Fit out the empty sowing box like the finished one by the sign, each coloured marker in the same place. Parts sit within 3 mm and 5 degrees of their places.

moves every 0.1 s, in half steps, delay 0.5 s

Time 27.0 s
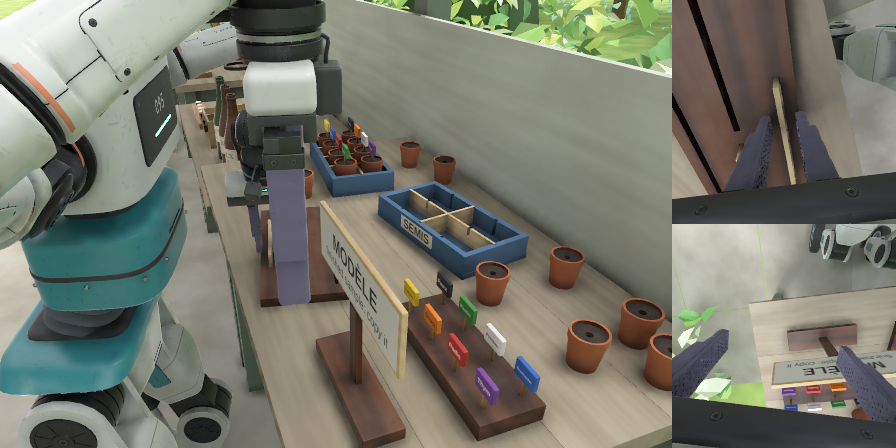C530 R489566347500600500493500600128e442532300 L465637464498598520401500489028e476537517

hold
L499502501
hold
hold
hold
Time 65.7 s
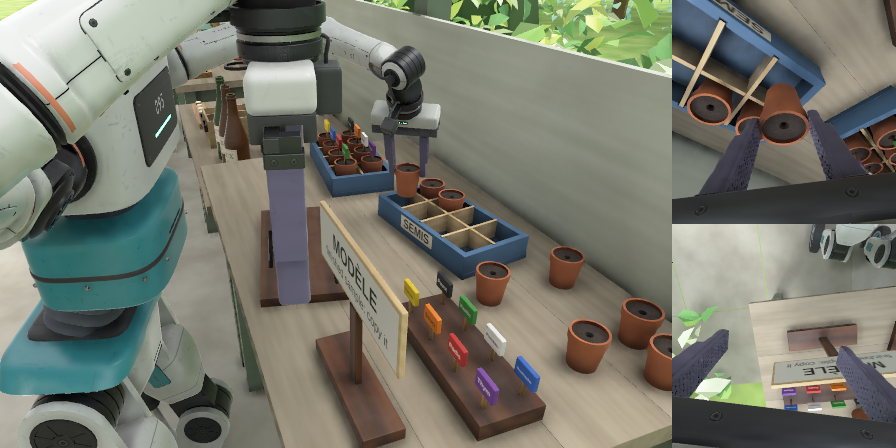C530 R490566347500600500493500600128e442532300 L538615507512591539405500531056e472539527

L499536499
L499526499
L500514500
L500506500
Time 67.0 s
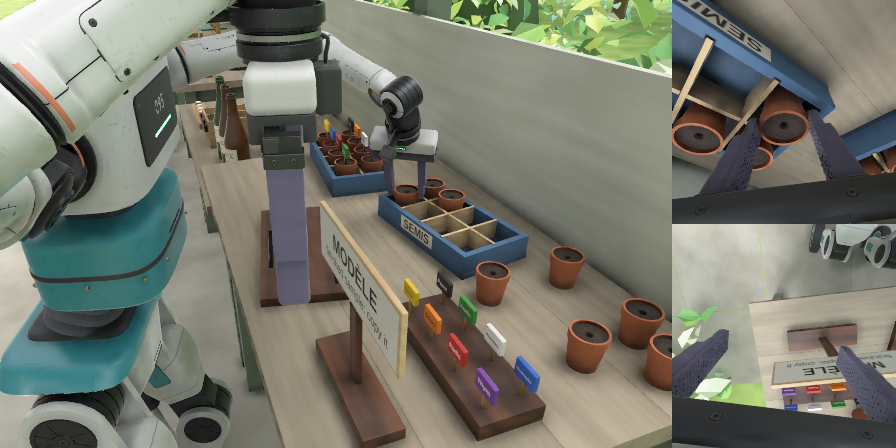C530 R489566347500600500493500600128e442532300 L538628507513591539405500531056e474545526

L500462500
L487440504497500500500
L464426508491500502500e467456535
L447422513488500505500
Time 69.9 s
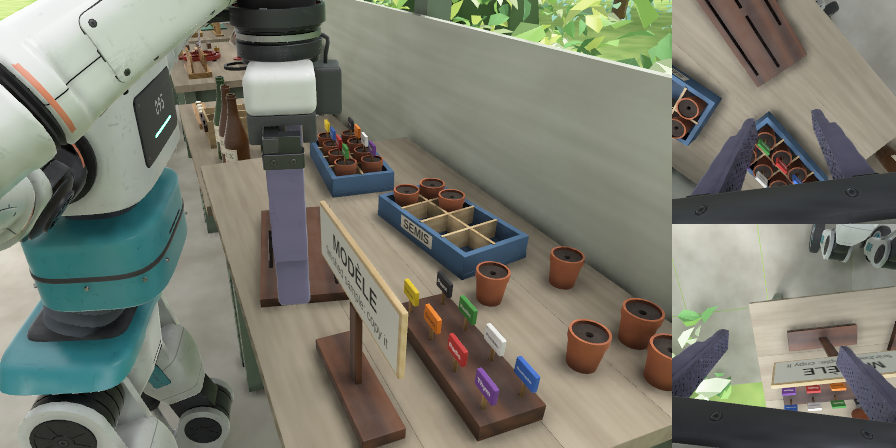C530 R489566347500600500493500600128e442532300 L477566522500600500405500531065e423533561

R501500501 L499500501 B500500565
B500500570
L499500501 B500500571
B500500569
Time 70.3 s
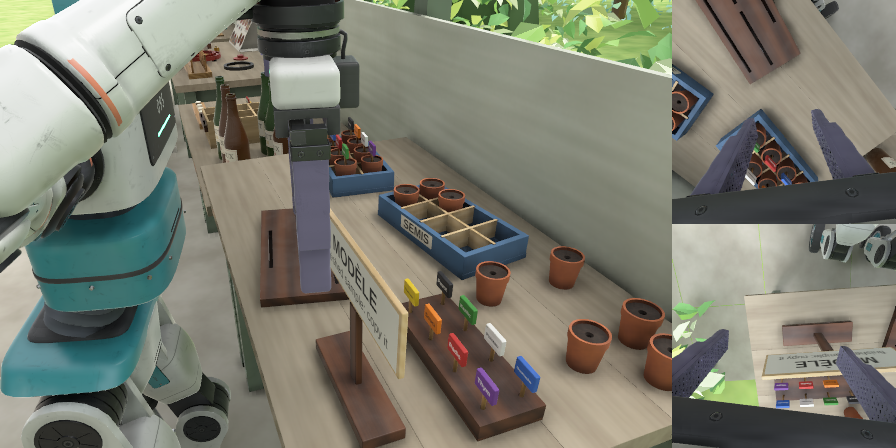C530 R496566354500600500485500599128e454532305 L469566528500600500403500523065e409533563

B500500564
B500500556
B500500546
B500500534
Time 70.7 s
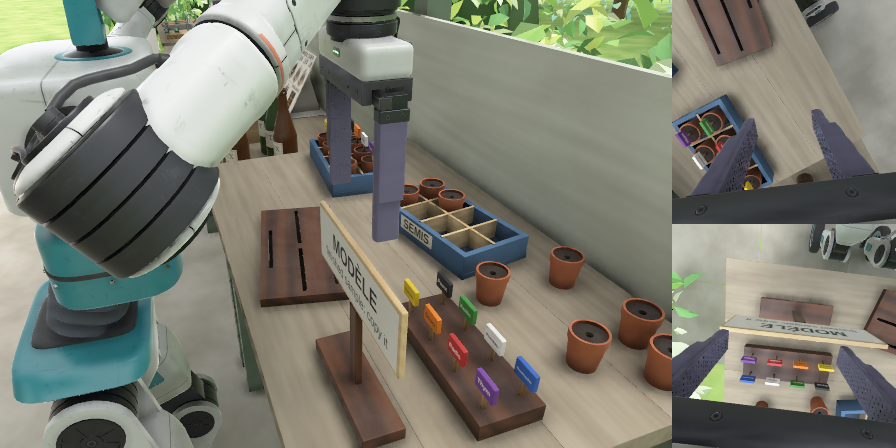C530 R509566376500600500465500594128e479532320 L447566540500600500400500503065e380533562

L501500499 B500500520
R500500497
L504500499
hold
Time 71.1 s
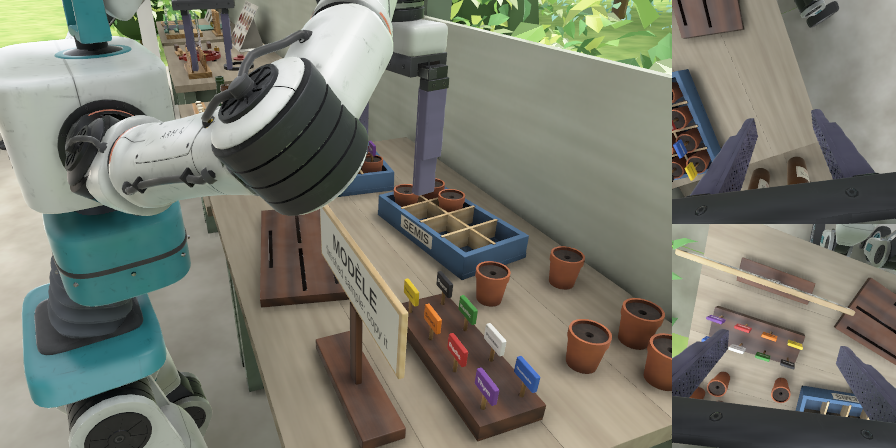C530 R517566398500600500448500585128e497532336 L425566547501600500401500484065e357533557

hold
L499500501
hold
hold
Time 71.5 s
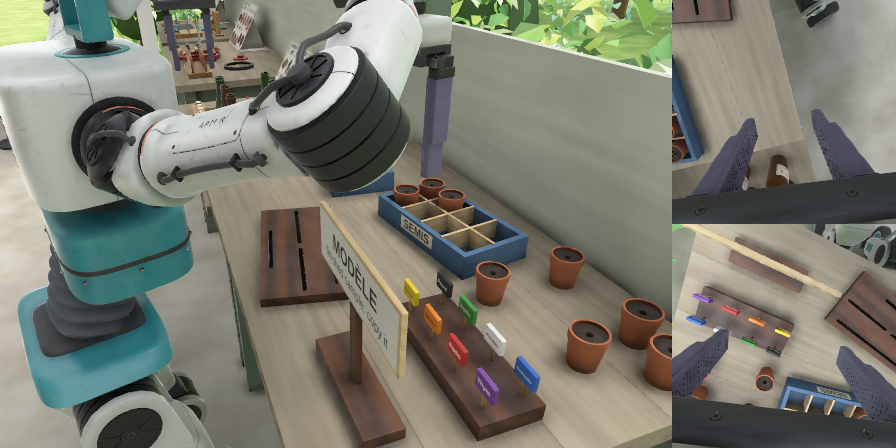C530 R518566404500600500444500583128e500532339 L419566549501600500402500479065e353533555

R527520494500510497460
R557540488499520496460
R573552485499524496460
R577556483499526493460
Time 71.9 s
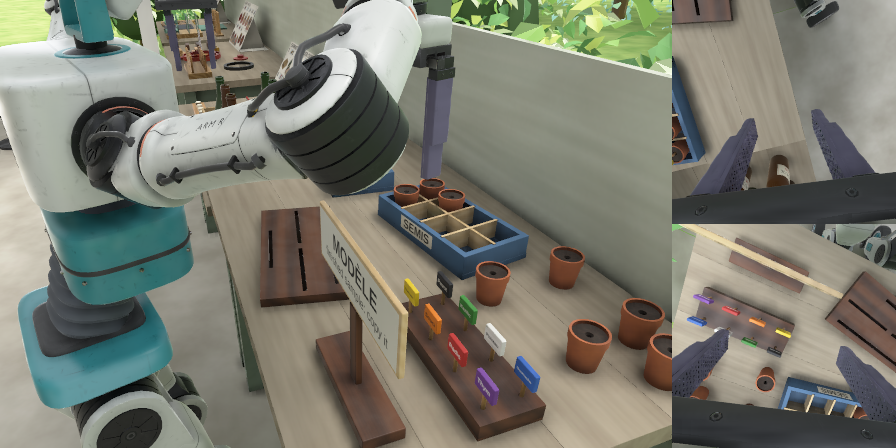C530 R518566404500600500444500583128e500532339 L419566549500600500402500479065e353533555

R578556485499528493478
R580556484499530493500
R580558484500528492500
R580558484500528492500
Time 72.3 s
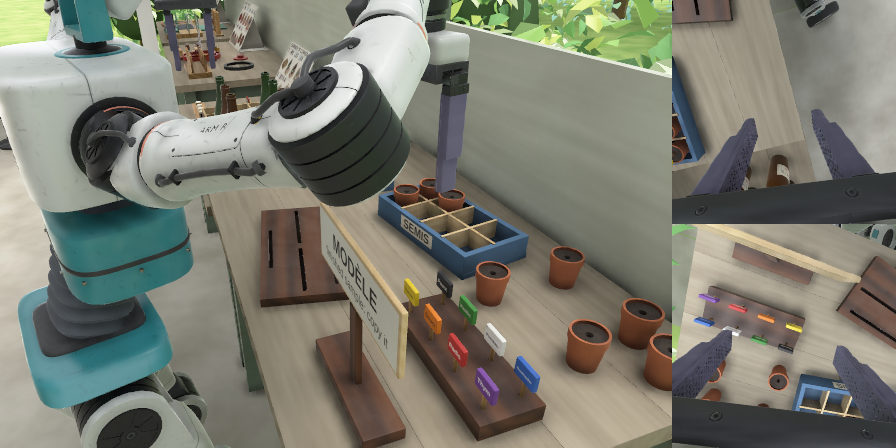C530 R528573402502600499454502589099e501536339 L420566549500600500402500479065e353533555

R580556484502528490500e508504509
R580556484500528489500
R580556484500528489500
R581558485502528490500
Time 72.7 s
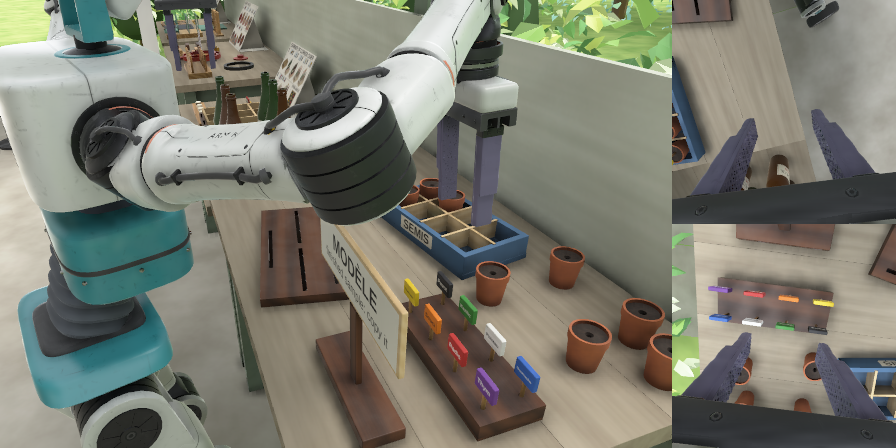C530 R546586398506600498475504597077e503540339 L420566549500600500402500479065e353533555

R581558485503528492500
R581556485502528490500
R578558485502528490500
R573558487505526490500
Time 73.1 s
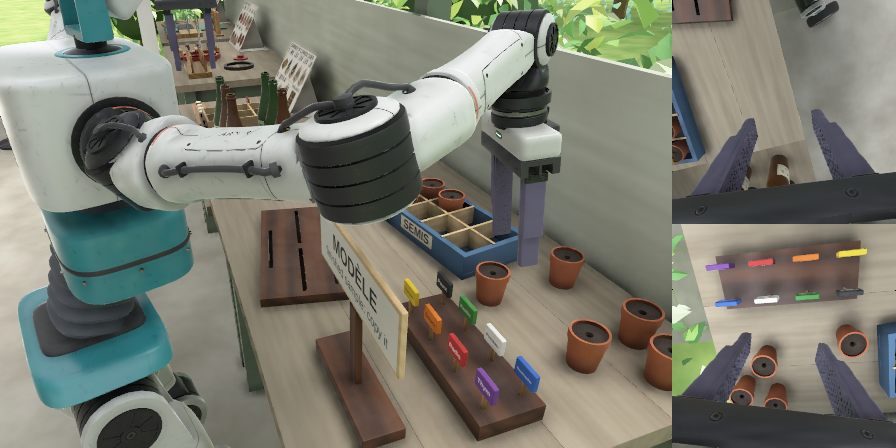C530 R563599394512599496496505600077e505541342 L419566549500600500402500479065e353533555

R556552490505522490500
R536542494502516493500
R518522499502508496500
hold
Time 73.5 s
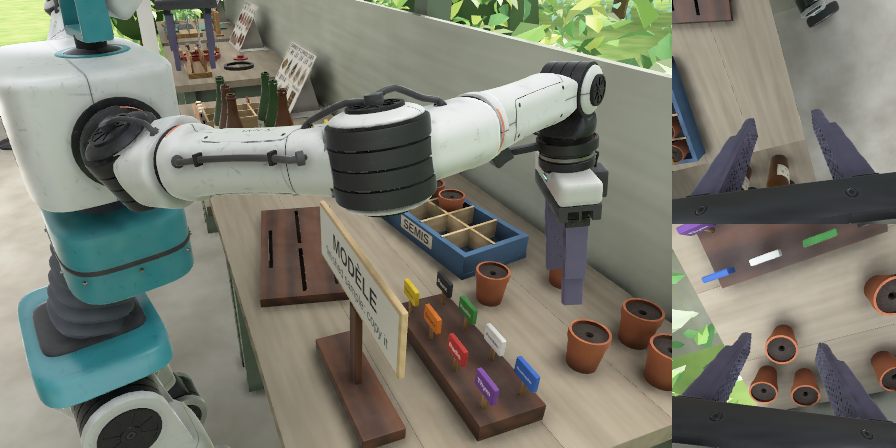C530 R581612391516599494518503598077e510543350 L419566549500600500402500479065e353533555

R500500500
hold
R500504500
R501520501
